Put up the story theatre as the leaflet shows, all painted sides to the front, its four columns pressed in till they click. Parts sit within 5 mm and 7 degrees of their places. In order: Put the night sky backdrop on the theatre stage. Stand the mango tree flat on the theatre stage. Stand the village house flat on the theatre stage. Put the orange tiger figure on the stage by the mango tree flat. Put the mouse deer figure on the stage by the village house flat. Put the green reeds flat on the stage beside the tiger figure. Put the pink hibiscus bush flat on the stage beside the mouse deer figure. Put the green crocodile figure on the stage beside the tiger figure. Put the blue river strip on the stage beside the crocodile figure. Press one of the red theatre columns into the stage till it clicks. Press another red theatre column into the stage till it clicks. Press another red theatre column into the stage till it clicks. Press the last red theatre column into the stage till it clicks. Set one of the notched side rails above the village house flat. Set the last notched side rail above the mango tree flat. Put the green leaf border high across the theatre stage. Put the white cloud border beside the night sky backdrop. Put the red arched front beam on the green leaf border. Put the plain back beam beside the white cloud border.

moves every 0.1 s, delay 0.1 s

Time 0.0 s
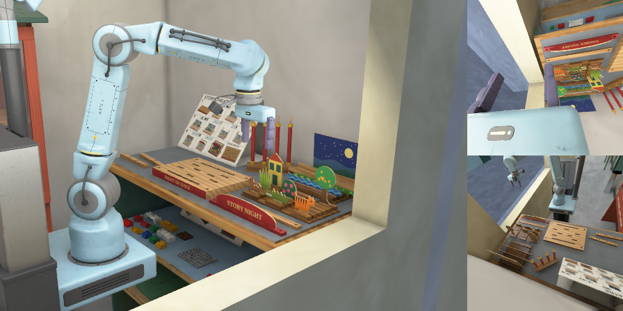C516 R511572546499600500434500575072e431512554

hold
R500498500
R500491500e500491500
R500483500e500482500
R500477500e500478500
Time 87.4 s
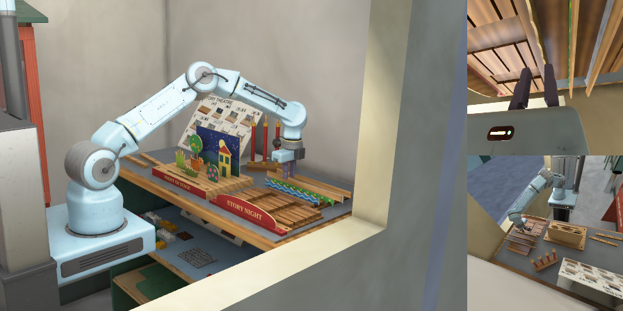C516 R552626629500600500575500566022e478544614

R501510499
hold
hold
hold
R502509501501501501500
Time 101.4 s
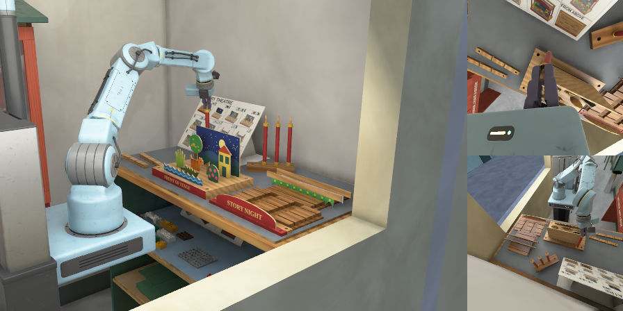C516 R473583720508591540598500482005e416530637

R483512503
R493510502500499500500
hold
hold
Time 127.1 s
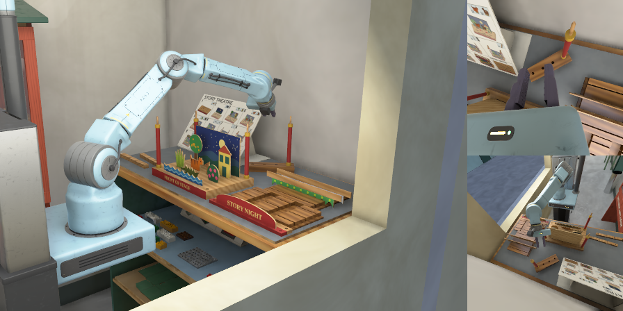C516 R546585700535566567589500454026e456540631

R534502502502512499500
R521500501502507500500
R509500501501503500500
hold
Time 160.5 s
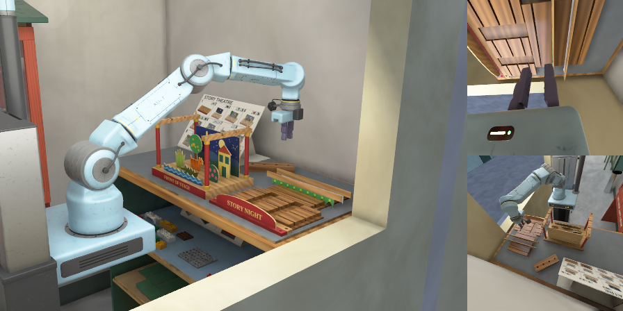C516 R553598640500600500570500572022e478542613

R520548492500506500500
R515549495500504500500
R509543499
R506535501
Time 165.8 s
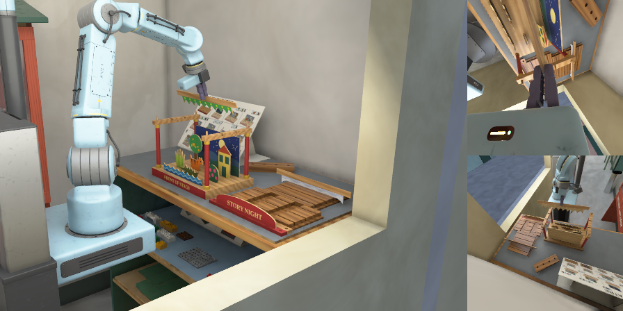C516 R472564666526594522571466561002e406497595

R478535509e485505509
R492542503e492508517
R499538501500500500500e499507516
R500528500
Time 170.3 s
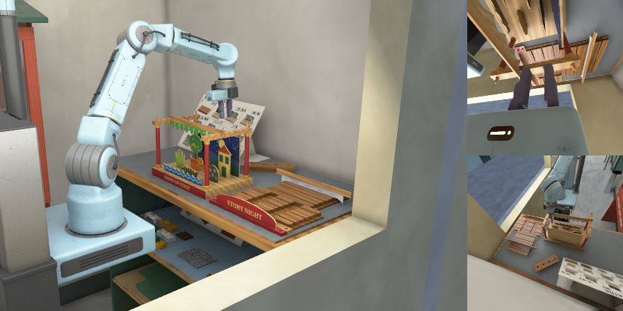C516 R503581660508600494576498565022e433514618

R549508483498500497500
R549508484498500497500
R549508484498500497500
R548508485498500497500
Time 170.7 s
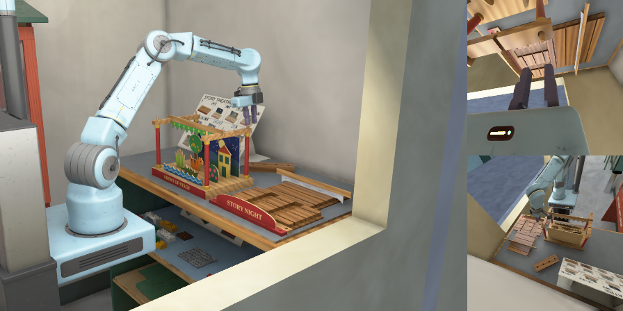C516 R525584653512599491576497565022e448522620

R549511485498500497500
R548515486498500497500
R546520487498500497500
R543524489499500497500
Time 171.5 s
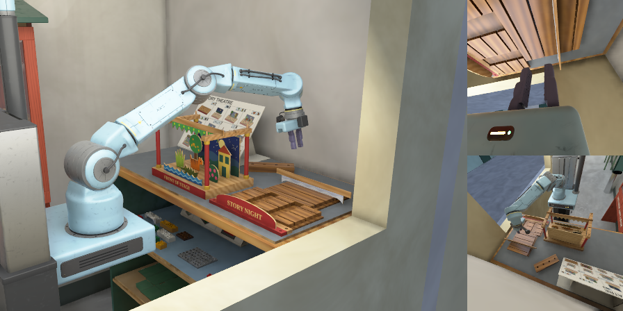C516 R562606644519597486576495565022e478550618

R522545501499500499500
R516542503
R510535504
R506527502
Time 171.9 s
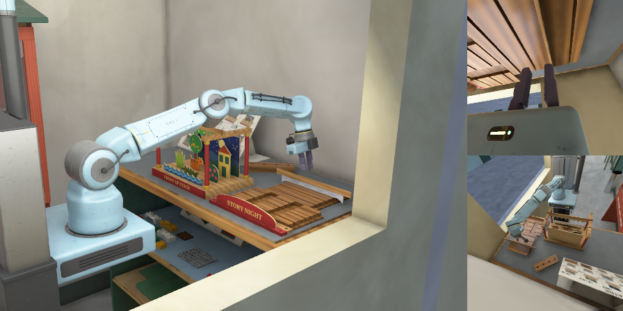C516 R570624644519597484576495565022e487567617

R503514501
hold
hold
hold
hold
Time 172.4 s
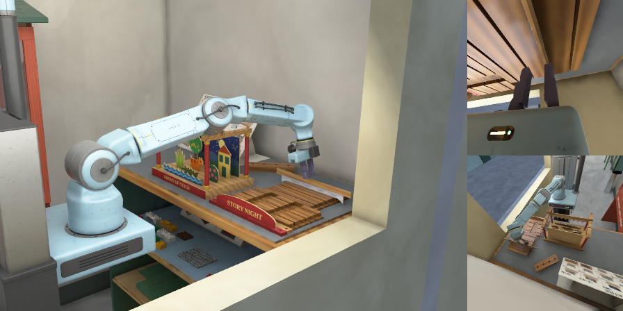C516 R571628645520597485576495565022e488570617

hold
R503506503
R506512504
R503514500
R498510497
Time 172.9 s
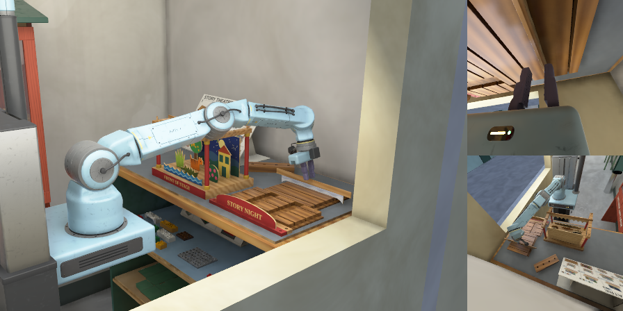C516 R572631646520597485576495565022e490575616

R496504498
hold
R500500500
R500500501500500500478
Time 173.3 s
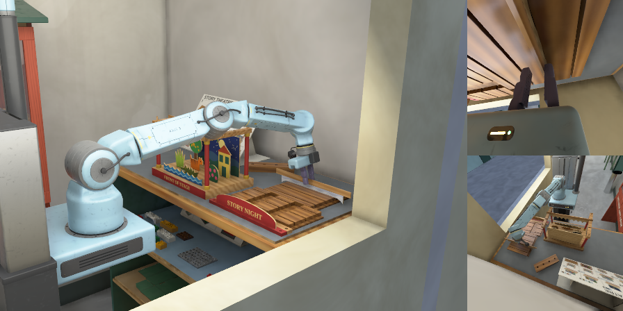C516 R571633645520597485576495565022e488573617

R500500500
hold
hold
hold
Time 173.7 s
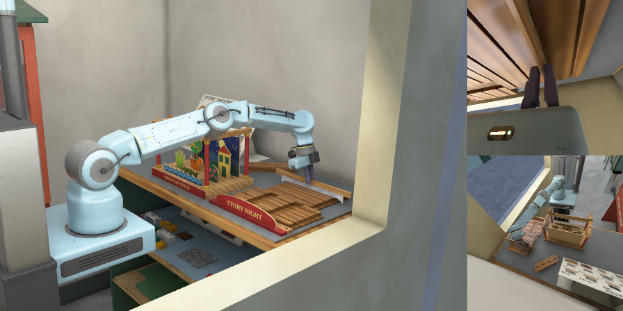C516 R571633645520597485576495565003e488573617

hold
hold
hold
R500490500
R500480500
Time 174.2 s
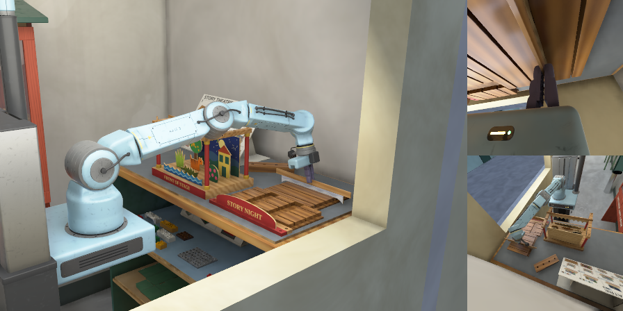C516 R571633645519597485576495565002e488572617

R497470498
R493465495
R490456494
R489450493
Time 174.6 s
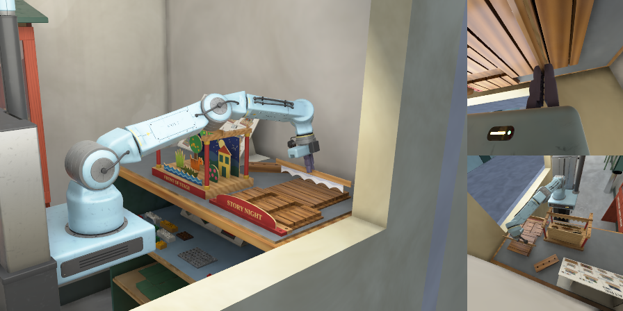C516 R569619644520597485576495565002e484560617

R489449493
R487449494
R484450496501500500500
R480451498
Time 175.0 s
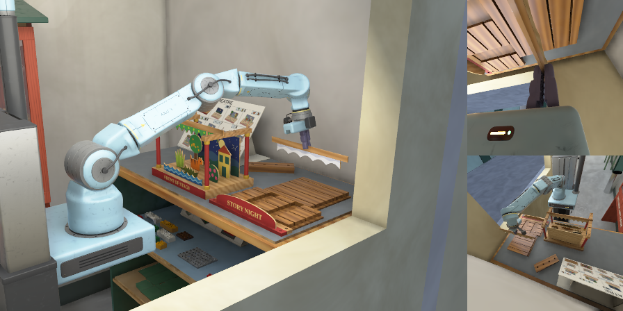C516 R564596641520597485576494565002e478545615

R472456502501500499500e469465504
R465463508502500498500
R459471514502500497500
R456479517502500496500
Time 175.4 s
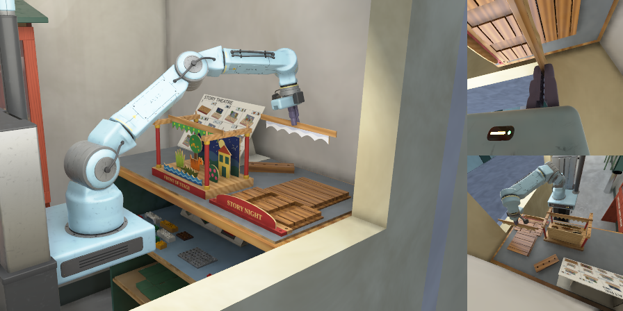C516 R550578643522597488575491565002e462529617

R453488521503500496500
R452493523504501496500
R453495523503501496500
R453496523503500496500
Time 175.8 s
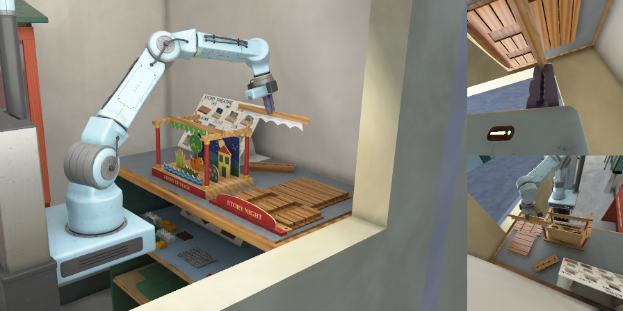C516 R530573652529596493575483564002e441517619

R452496524503500496500
R453495524504500496500
R453496524504500496500
R453496523503500496500
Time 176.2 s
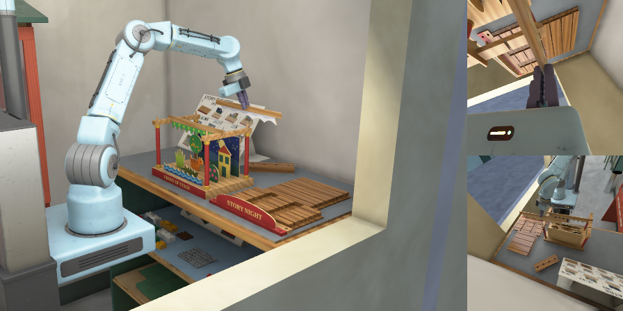C516 R509571663535594498573474563002e423511617

R453495523503500496500
R453496523503500496500
R453498523503500496500
R455504522503500497500
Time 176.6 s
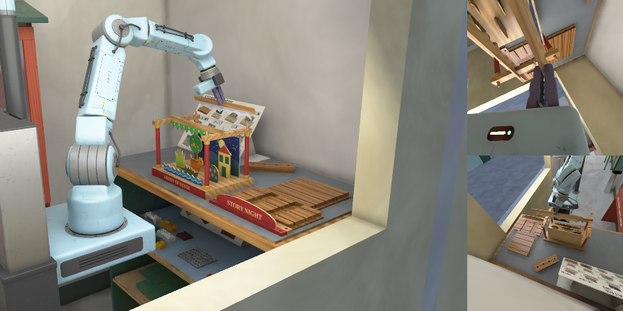C516 R488569673541591502571467561002e407509616

R468520516502500498500
R483536509501500498500
R494538504501500499500
R498528501
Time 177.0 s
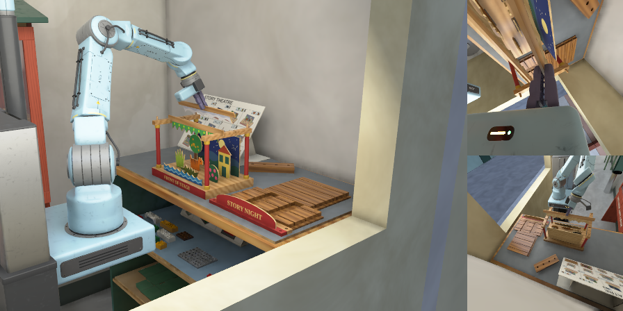C516 R476580679544590505570462560002e400512619

R500514499
hold
R500500500
hold
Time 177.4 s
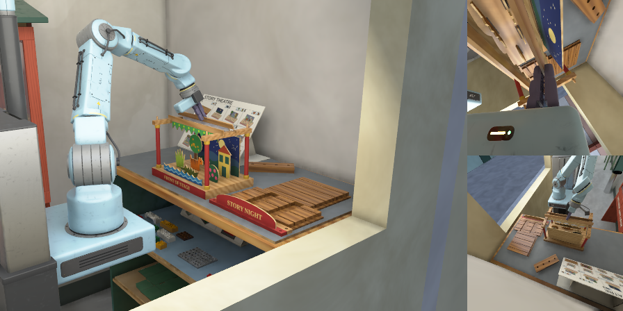C516 R476585679544590505570462560002e400513621

R501500501
R504501503
R507503506
R507505506500500501500
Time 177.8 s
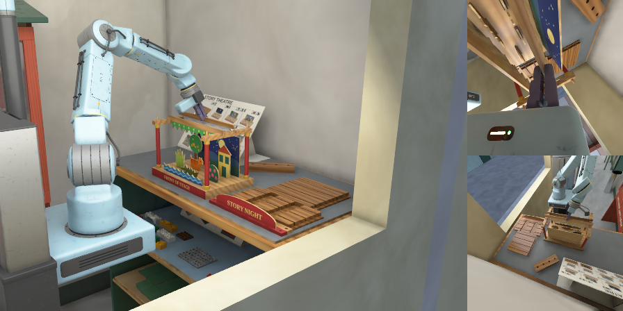C516 R477586680544590505570462560002e401514622

R505505504
R502503502
hold
R499501499
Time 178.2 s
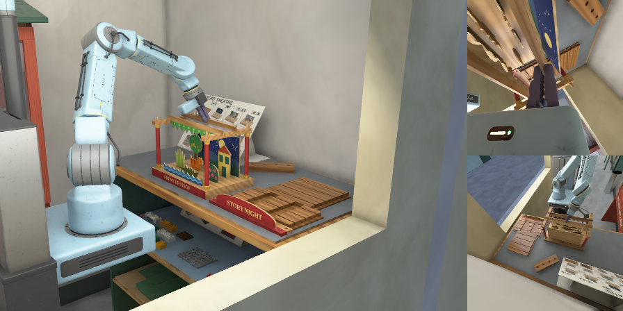C516 R478587682544590505571463560002e403515624

R499501498499500501500
R499501499497500504500
R500501500494500508500
R501501501492500510500
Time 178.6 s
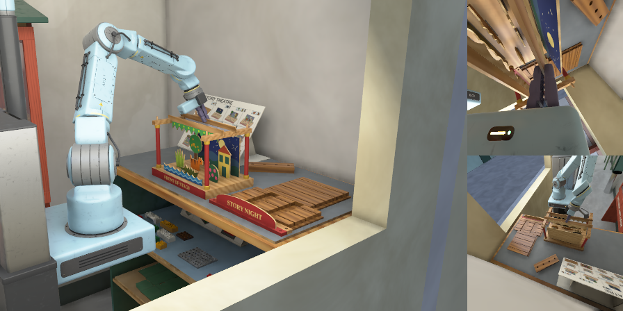C516 R478588681538593501573470562002e405516624

R501501501492500510500
R501501501492500509500
R501501500492500509500
R501501500492500509500
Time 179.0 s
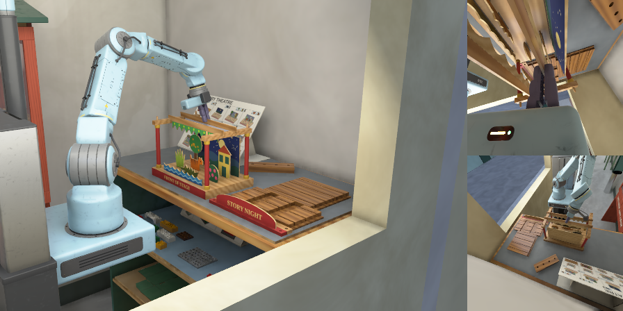C516 R479588681524596489576489564002e413520629

R501501500492500509500
R501503501495500506500
R501504501
hold
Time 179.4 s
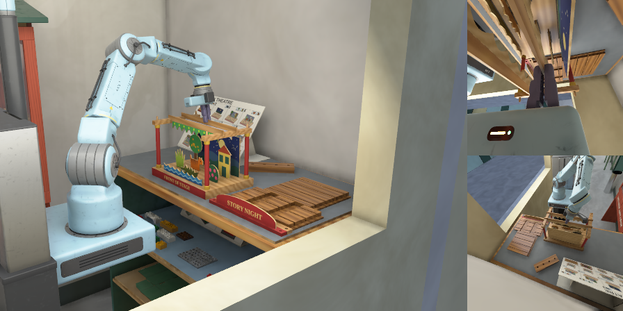C516 R479589682515597481576500565002e418523631

R500501500
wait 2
R500501500500499500510
R500501500500499500503
R500497501500500500500
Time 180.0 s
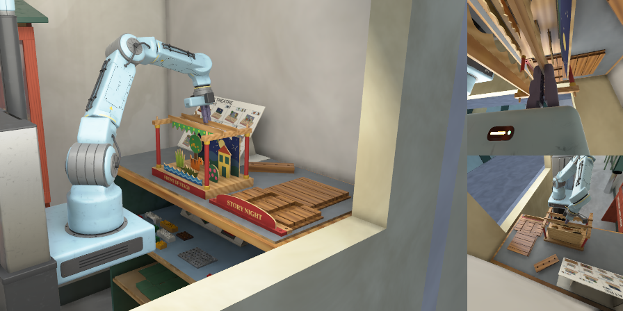C516 R479590682516597481576500565009e418523632

R501491501
R502483499
R502474496
R507476485501500501510
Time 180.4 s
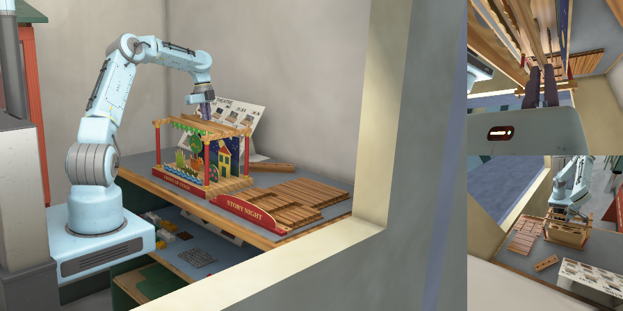C516 R480584682516597481576500565008e419521630

R514490468502500502500
R519501456503500502500
R520504452503500502500
R520504453503500503500e506482476
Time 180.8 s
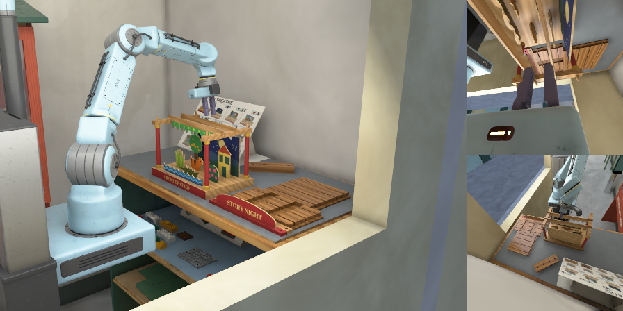C516 R486580667513598485576500565018e421512619

R521504453503500503500
R520503454503500502500
R519503454502500502500
R520504453502500503500
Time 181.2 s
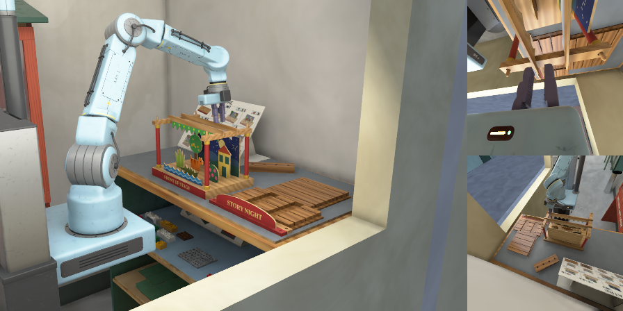C516 R495582646510599489576500565018e425505609

R521504453503500503500
R520504454503500502500
R519506454502501502500
R519511455502501503500
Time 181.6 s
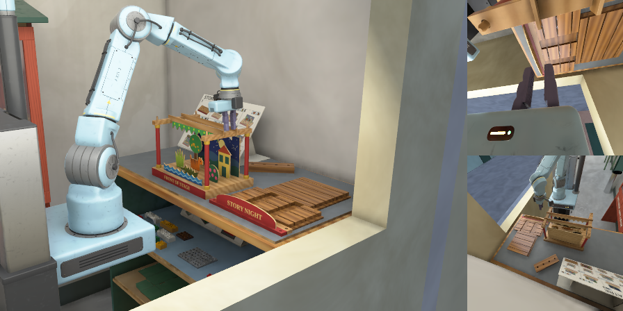C516 R503584625506600494576500565018e431502600

R519516456503500503500
R518523459502500502500
R516530463502500501500
R514537469502500501500
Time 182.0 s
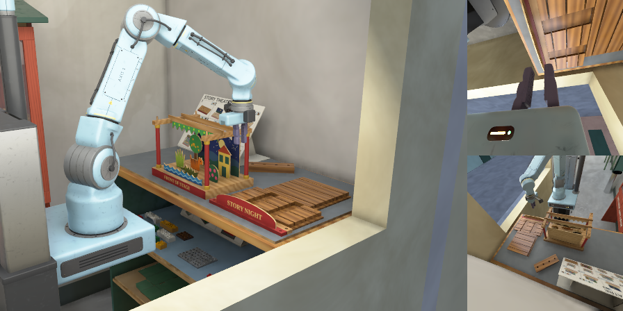C516 R511593607502600497576500565018e441503596

R511542474501500501500
R508545482501500501500
R505545488
R503541492
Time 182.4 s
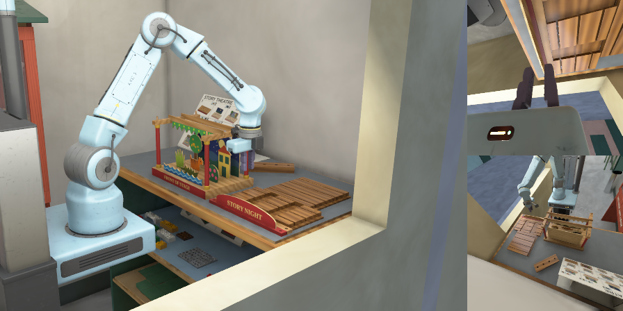C516 R516611597500600500576500565018e454510598

R501532497500500500500
R500520499
R500508500
R500501500
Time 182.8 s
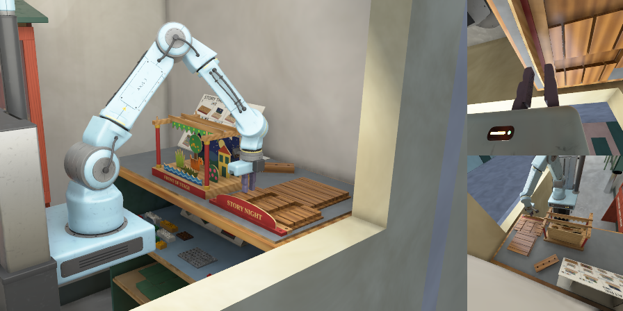C516 R516624595500600500576500565018e460514599

hold
hold
R495507496
R490515492
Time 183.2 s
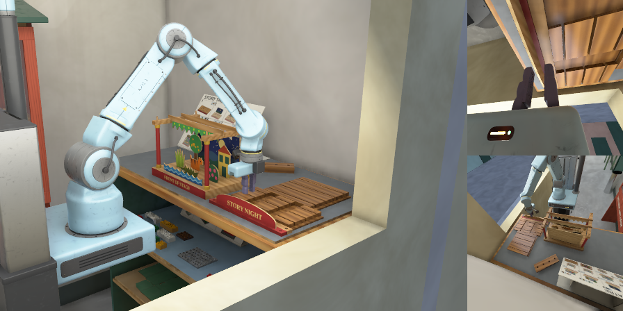C516 R515625594500600500576500565018e460514599

R491520493500500501500
R495522497
R497520497
R497513497
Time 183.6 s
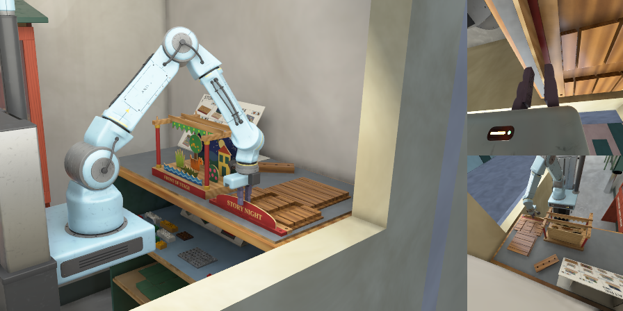C516 R513634592499600500576501565018e465517599

R497506498
hold
R500500500
R500500500500500500482
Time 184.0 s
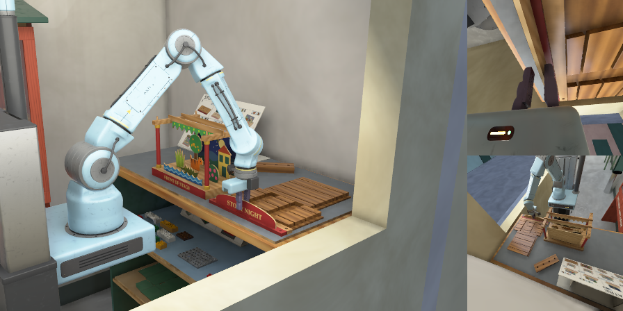C516 R512635592499600500576501565018e465518599

hold
hold
hold
hold
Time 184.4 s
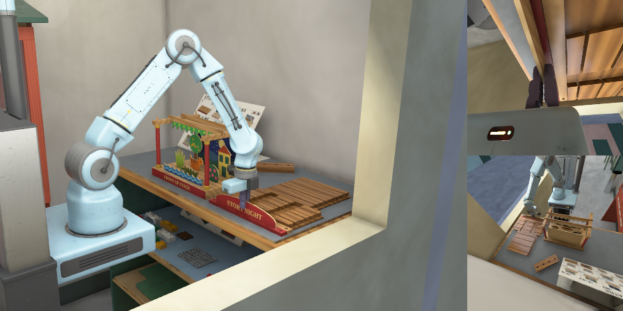C516 R512635592499600500576501565003e465518599

hold
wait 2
R500484500
R500467500
R500455500
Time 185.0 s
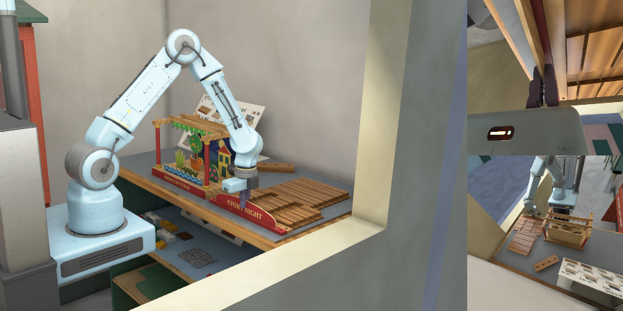C516 R512631592499600500576501565003e461514598

R500451500e470479494
R500448500
R500448500
R500449499
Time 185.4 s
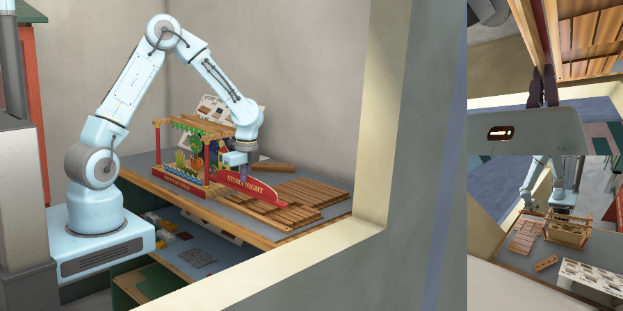C516 R512609592499600500576500565003e448505593

R499448501
R496449505
R493450508
R488453515
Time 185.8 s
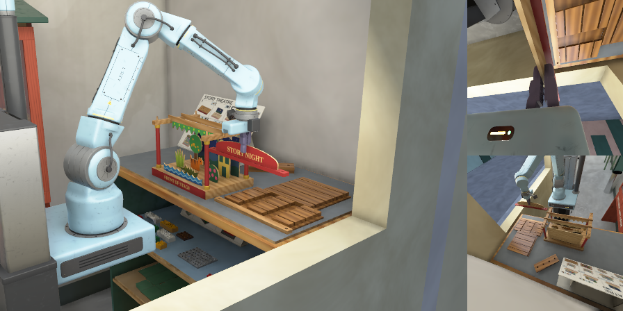C516 R511586593499600500576501565003e437498586

R483458522
R478467529
R473475534
R469485538
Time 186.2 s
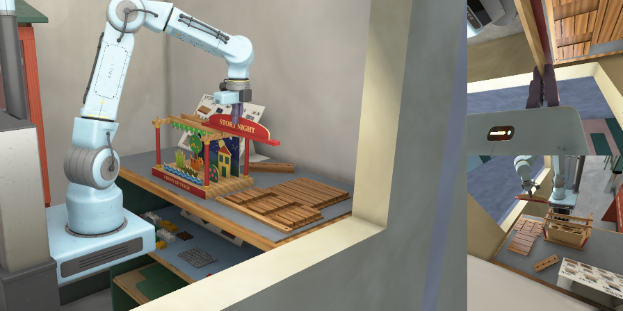C516 R503569604500600500576501565003e427494580

R468492540
R468499541
R467503542
R467504541
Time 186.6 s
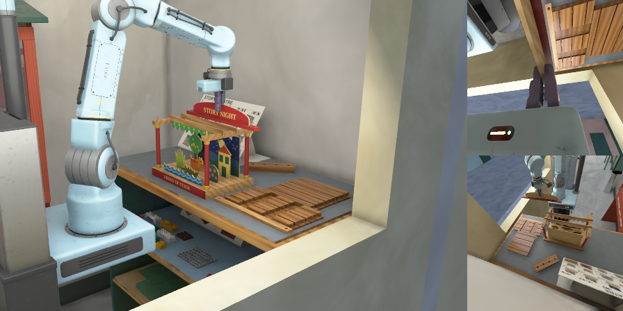C516 R488566621500600499576501565003e421493580

R468504540
R468504540501500500500
R467505542
R467504541e489505519
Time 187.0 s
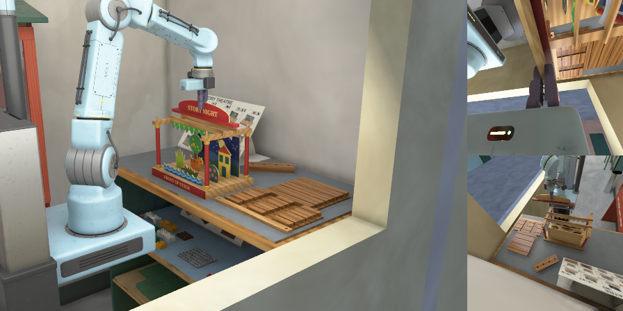C516 R474568639500600500576500565003e418494585

R468504540
R469504539
R472505535
R480510525
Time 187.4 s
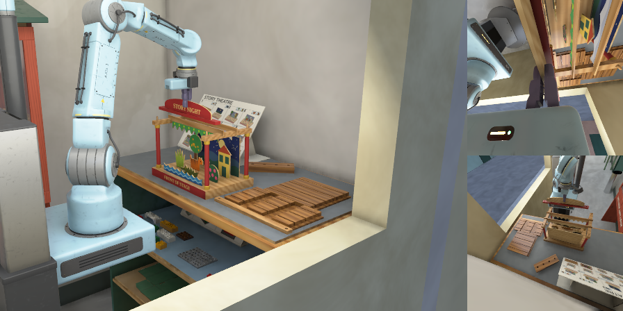C516 R460570657500600500576500565003e413497595

R489514514
R496510505
hold
hold
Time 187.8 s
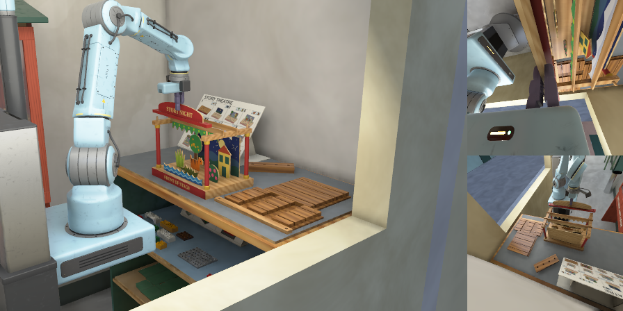C516 R456574662500600500576500565003e412498598

hold
R501504499
R501508499
R501509499
